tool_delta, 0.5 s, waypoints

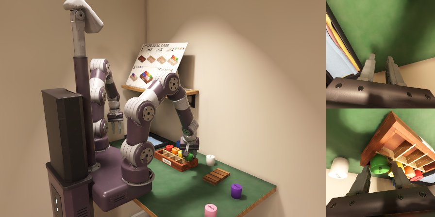R 135 548 1186, 5 85 52, -100 0 9, 50. L -297 511 1452, 4 100 0, -99 4 -16, 27. Base. Camera 613, 0 24 97, 100 0 0

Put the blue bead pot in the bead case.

R492499480500500500500 L500500500500500500500 B500500500
